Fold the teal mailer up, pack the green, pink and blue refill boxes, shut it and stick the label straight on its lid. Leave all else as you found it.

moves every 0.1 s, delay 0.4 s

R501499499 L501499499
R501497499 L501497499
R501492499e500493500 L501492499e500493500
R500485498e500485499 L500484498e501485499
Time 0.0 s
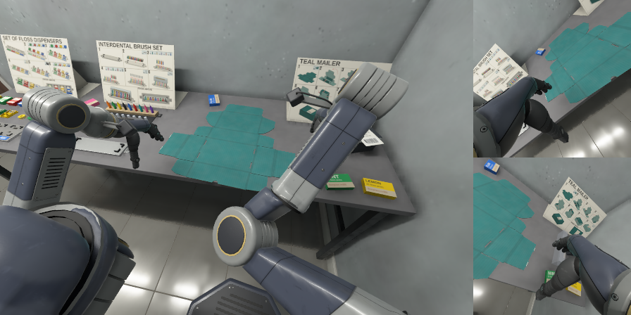C548 R555587341500600500530500595096t515488623i521606624m504606625r487607622l472604602e505584277 L435598344500600500470500404096t515512623i521394624m504394625r487393622l472396602e391599274

R500479498e500479499 L500478498e500479500
R501474498e500476502 L501474498e499476503
R501474499e501477502 L501474499e499477503
R501477499e501478501 L500476499e500478501
R501478499e500479500 L500478499e500478500
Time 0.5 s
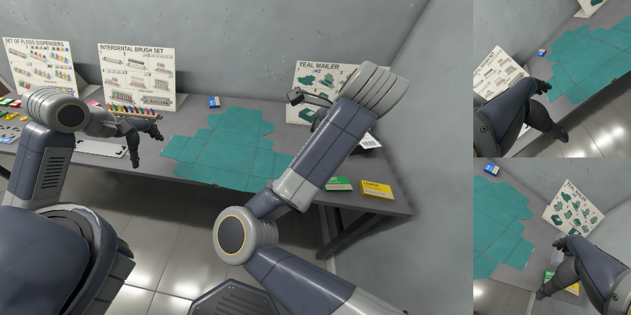C549 R554587341500600500530500596096t515488623i521606624m504606625r487607622l472604602e505585277 L435598344500600500470500404096t515512623i521394624m504394625r487393622l472396602e391600274

R500480499e500480500 L501479499e500480500
R500480499e500481500 L501480499e500481500
R501481498e500481500 L501480499e500481500
R501480498e500480500 L500480499e500481500
R501481499e500481499 L500481498e501482499
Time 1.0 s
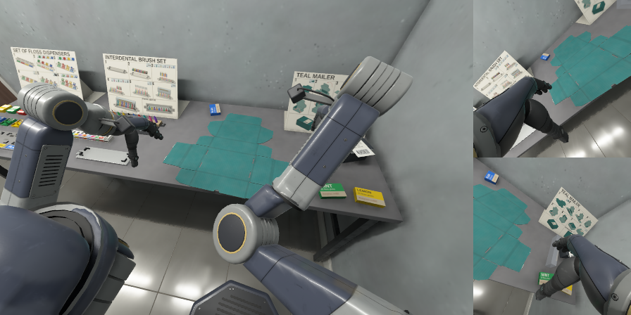C548 R555585341500600500530500596096t515488623i521606624m504606625r487607622l472604602e505584278 L435596344500600500470500405096t515512623i521394624m504394625r487393622l472396602e391599275

R501486499e500484498 L501486498e502485496
R501493498 L501493499
hold
hold
L501498499
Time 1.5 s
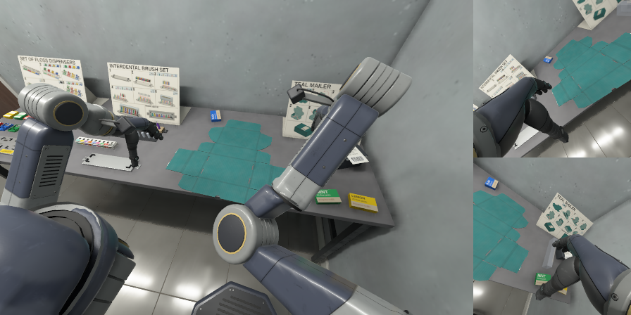C548 R555586341500600500530500596096t515488623i521606624m504606625r487607622l472604602e505584278 L434597344500600500470500404096t515512623i521394624m504394625r487393622l472396602e391599275

hold
hold
B503505501
B509515503
B515527504
R496501504 B521537506
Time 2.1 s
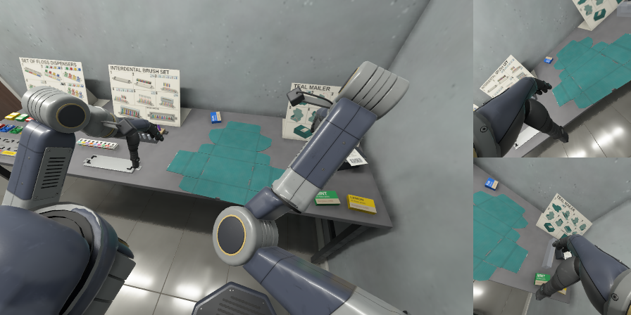C549 R555587341500600500530500596096t515488623i521606624m504606625r487607622l472604602e505584277 L435598344500600500470500404096t515512623i521394624m504394625r487393622l472396602e391599274

B526545508
B529551509
B530553509
B528550509
B526545508
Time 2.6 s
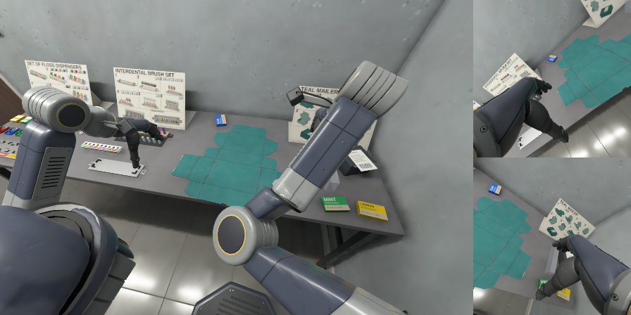C548 R554587341500600500530500596096t515488623i521606624m504606625r487607622l472604602e504584279 L434597345500600500470500404096t515512623i521394624m504394625r487393622l472396602e390599276

B522538506
B516529505
B510518503
hold
hold
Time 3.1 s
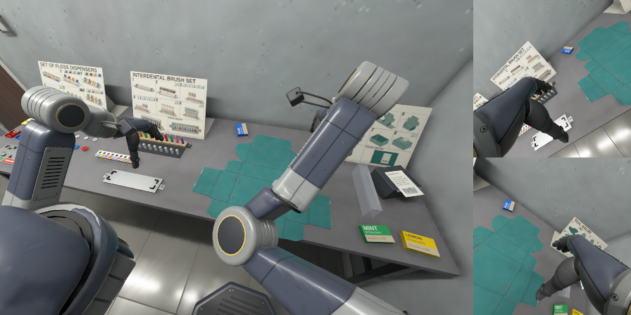C549 R555587340500600500530500596096t515488623i521606624m504606625r487607622l472604602e506584277 L435598344501600500470500404096t515512623i521394624m504394625r487393622l472396602e392599274

B500500500
Le507509506
Le517520514
Le523524518
Le525522519
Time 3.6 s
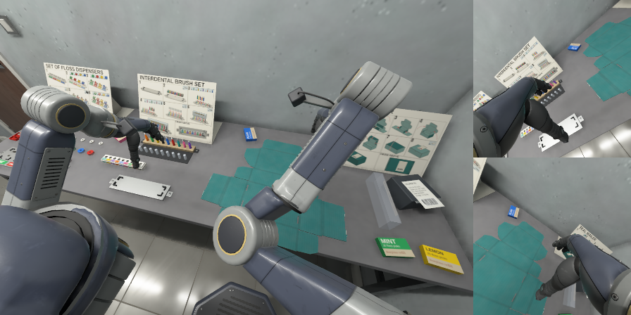C549 R555587340500600500530500596096t515488623i521606624m504606625r487607622l472604602e506584277 L435598343500600500470500405096t515512623i521394624m504394625r487393622l472396602e392598274

Le526519519
Le526517519
Le524513517
hold
hold
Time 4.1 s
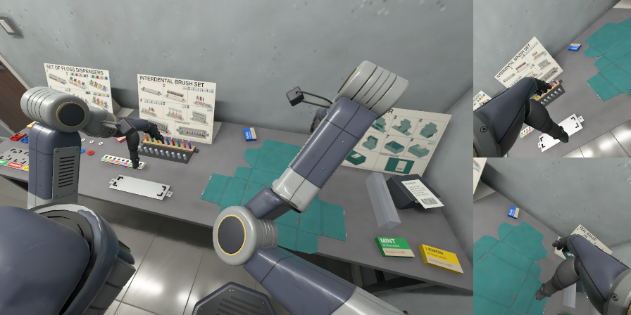C549 R555587341500600500530500596096t515488623i521606624m504606625r487607622l472604602e505584277 L435598344501600500470500404096t515512623i521394624m504394625r487393622l472396602e401608281

hold
hold
hold
Re504504502
Re514515506
